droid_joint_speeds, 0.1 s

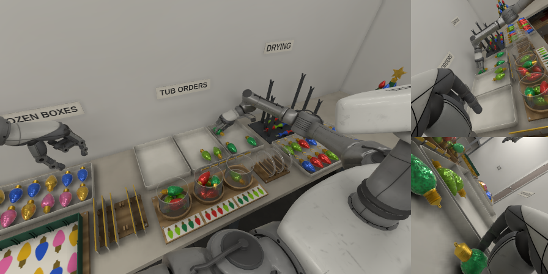R joints 63 38 -44 51 121 -70 -97, 790 -166 23, 29 39 -88, -20 92 34, 21, tips 14 24 134, 16 75 135, 7 47 74, -11 44 66. L joints 75 104 -58 93 147 -78 -57, 521 480 313, 6 -16 -99, -36 92 -17, 28, tips 14 -21 134, 17 -81 136, 7 -47 80, -11 -44 71. Torso joints 594. Base. Camera 31 328 685, 69 -37 -62, -46 -89 2

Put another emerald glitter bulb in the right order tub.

[0.00, 0.00, 0.00, 0.00, 0.00, 0.00, 0.00, 0.94, 0.000, 0.000, 0.000, 0.000, 0.000, 0.000, 0.000, 0.000, -0.012, 0.000, 0.010, -0.010, 0.00, 0.00, 0.00, 0.00, 0.00, 0.00, 0.00, 0.73, 0.000, 0.000, 0.000, 0.000, 0.000, 0.000, 0.000, 0.000, 0.000, 0.000, 0.000, 0.000, 0.000, 0.000, 0.000, 0.00]
